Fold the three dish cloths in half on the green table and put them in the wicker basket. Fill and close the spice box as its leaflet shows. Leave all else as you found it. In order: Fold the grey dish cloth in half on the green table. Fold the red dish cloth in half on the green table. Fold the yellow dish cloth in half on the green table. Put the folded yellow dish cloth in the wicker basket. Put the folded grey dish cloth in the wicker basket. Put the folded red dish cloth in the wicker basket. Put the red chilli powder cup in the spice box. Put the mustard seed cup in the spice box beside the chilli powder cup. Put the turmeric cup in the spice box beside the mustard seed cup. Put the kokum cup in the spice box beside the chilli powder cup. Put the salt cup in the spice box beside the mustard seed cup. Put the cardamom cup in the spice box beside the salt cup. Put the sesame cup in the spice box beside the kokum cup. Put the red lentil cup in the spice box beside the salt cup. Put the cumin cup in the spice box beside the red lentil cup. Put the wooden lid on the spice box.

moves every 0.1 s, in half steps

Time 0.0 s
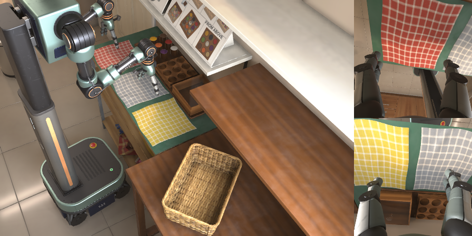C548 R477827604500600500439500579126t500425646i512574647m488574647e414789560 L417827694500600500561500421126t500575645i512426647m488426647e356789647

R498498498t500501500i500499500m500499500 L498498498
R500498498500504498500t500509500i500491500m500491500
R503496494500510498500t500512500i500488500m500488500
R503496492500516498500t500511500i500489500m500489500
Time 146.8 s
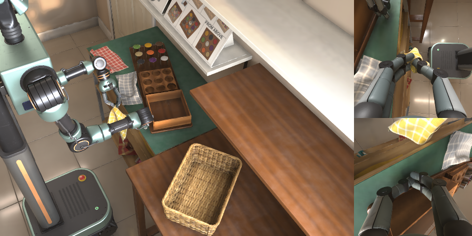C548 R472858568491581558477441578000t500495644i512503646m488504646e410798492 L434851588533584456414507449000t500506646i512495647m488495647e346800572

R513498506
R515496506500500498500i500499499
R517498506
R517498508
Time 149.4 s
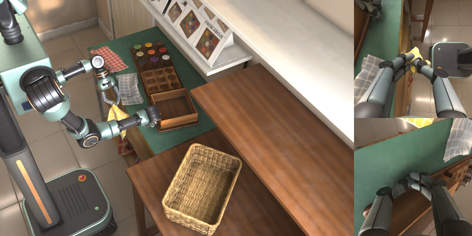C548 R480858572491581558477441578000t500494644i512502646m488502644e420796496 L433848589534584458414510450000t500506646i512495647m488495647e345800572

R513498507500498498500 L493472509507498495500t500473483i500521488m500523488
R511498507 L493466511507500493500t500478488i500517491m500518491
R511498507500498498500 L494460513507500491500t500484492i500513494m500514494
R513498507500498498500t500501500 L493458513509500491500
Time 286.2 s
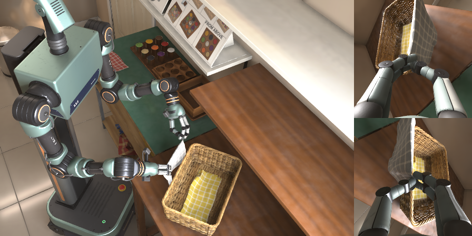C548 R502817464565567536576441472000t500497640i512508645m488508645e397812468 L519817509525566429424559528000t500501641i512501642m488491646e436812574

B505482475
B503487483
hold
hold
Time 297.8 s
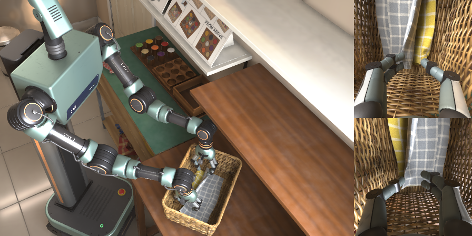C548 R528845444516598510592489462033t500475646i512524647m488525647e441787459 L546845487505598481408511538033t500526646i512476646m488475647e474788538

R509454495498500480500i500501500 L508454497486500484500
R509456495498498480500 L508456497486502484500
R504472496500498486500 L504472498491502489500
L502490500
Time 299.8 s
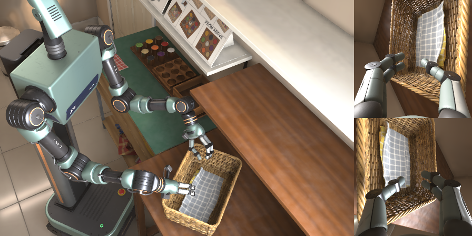C548 R524821445572566521569433472034t500474646i512525647m488525647e413807462 L542821490537565434431567528034t500526646i512475646m488475647e451807556

R460486516506494497500 L460486518492506503500
R458492517509496507500 L458492517499504512500
R454494517509496511500 L454494519500504514500
R454496517507496511500 L456496517501504512500
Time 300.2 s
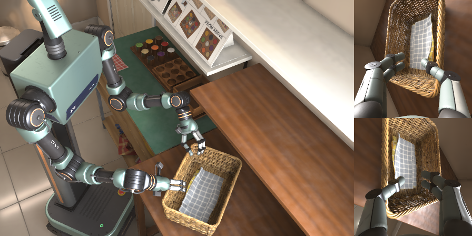C548 R514820449568568527573438470034t500474646i512525647m488525647e407809462 L533820493530567432427562529034t500526646i512475646m488475647e447809560

R458496515507498509500 L458496517501504510500
R475498509506498505500 L475496511501502506500
hold
hold
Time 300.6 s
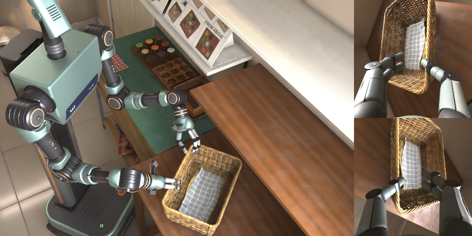C548 R510819451566569530575441469034t500474646i512525647m488525647e404810462 L528819495526568432425559531034t500526646i512475646m488475647e445810562

hold
hold
R498496502
hold
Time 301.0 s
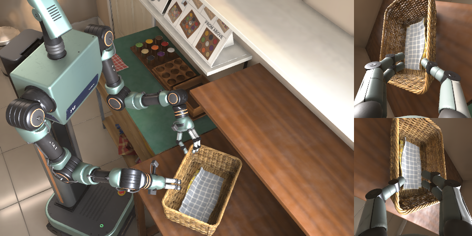C548 R510819450566569530575441469034t500474646i512525647m488525647e404810462 L528819495526568432425559531034t500526646i512475646m488475647e445810562

R498496502
hold
hold
hold
B499501502
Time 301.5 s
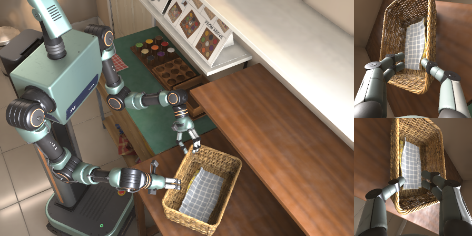C548 R510819451566569530575441469034t500474646i512525647m488525647e404810462 L528819495526568432425559531034t500526646i512475646m488475647e445810562

B495505508
B488510517
B481516526
B475521535
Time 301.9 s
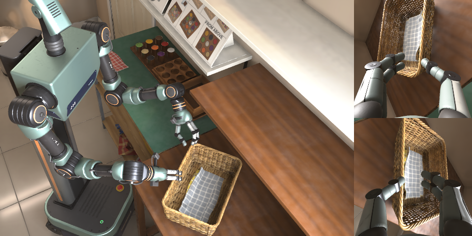C548 R511820460565569534576441473034t500474646i512525647m488525647e404810468 L527820506529569433424559528034t500526646i512475646m488475647e440810570

B469526544
B464530551
B460533557
R498496504 B456535562
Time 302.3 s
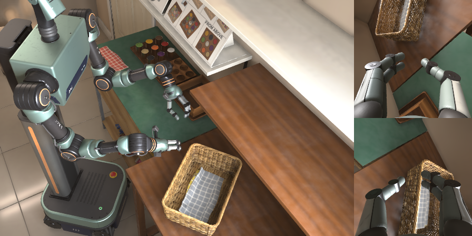C548 R509819503558569544580441486034t500474646i512525647m488525647e403810488 L517819550540568439420559514034t500526646i512475646m488475647e424810594

B452538568
B448541574
B447542575
B445543577
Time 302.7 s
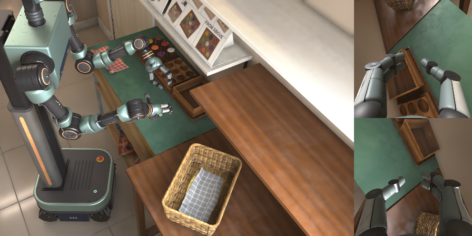C548 R496819555547569555581441504034t500474646i512525647m488525647e397810516 L494819603553568449419559496034t500526646i512475646m488475647e394810624

B444544578
B443544579
B446542576
B448541573
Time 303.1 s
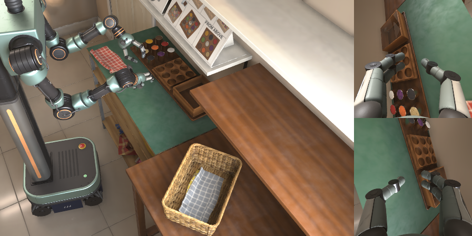C548 R471819605533569565578441523034t500474646i512525647m488525647e383810544 L457819651563568463423559477034t500526646i512475646m488475647e355810648

B449540571
B452538568
B456535563
B461532556
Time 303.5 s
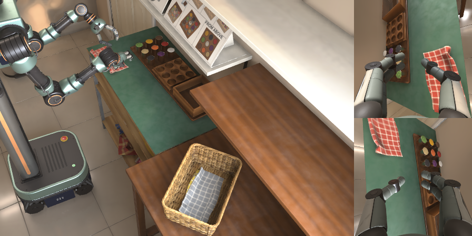C548 R441819641519569570572441538034t500474646i512525647m488525647e366810565 L418819684569568476429559462034t500526646i512475646m488475647e318810661

B466528549
B472524541
B478519532
B484514523
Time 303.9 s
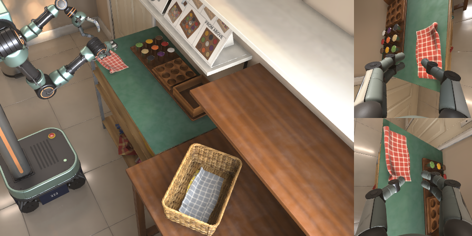C548 R421819658512569572567441545034t500474646i512525647m488525647e353810577 L395819698571568483433559455034t500526646i512475646m488475647e293810666

B490508515
hold
hold
hold
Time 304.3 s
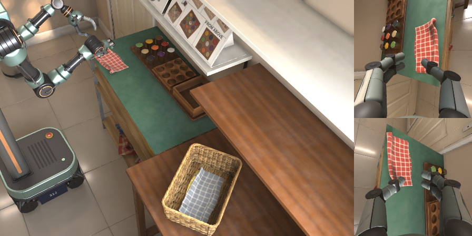C548 R417819662510569572566441547034t500474646i512525647m488525647e351810579 L390819701572568485434559453034t500526646i512475646m488475647e288810666

hold
hold
hold
R498510500493502505500 L498510500497500508500
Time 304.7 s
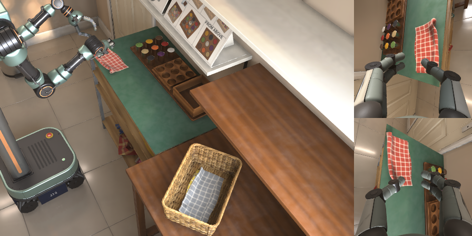C548 R417819662510569572566442547034t500474646i512525647m488525647e351810578 L389820701571569485434559453034t500526646i512475646m488475647e288810666

R500524500487502511500 L502522500494498515500
R502534500482502514500 L504532500494496521500
R500540500478504516500 L502538498493496525500
R500542500476504515500 L500542498491496529500
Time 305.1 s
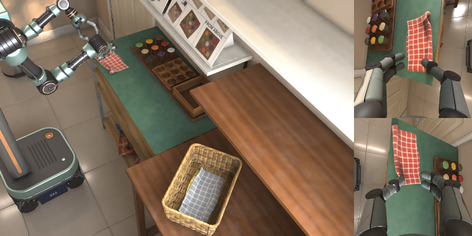C548 R417828662503579561573457553034t500474646i512525647m488525647e353808583 L390828701559579483426544449034t500526646i512475646m488475647e294809667

R498542500476504517500 L500542500491496529500
R498542500476504517500 L500542500491496529500
R500540502476504515500 L500540498491498527500
R500536502478504514500 L500536498493498523500
